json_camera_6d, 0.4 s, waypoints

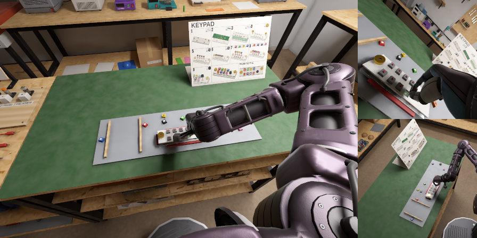R 43 45 594, 0 58 82, -16 -81 57, 3, tips 13 29 104, 13 51 105, 6 37 54, -9 35 48, -18 35 44. Base. Head -24 52. Camera 558, 0 -62 -78
{"arm": {"position": [0.043, 0.045, 0.594], "rotation": [-0.987, 0.131, -0.095, -0.162, -0.806, 0.569], "gripper": 0.003, "thumb": [0.013, 0.029, 0.104], "index": [0.013, 0.051, 0.105], "middle": [0.006, 0.037, 0.054], "ring": [-0.009, 0.035, 0.048], "little": [-0.018, 0.035, 0.044]}, "base": [0.000, 0.000, 0.000], "head": [-0.412, 0.900]}

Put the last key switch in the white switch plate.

{"arm": {"position": [0.039, 0.055, 0.602], "rotation": [-0.985, 0.137, -0.101, -0.170, -0.802, 0.573], "gripper": 0.000, "thumb": [0.013, 0.037, 0.103], "index": [0.015, 0.043, 0.102], "middle": [0.006, 0.037, 0.054], "ring": [-0.009, 0.035, 0.048], "little": [-0.018, 0.034, 0.045]}, "base": [0.000, 0.000, 0.000], "head": [-0.410, 0.901]}
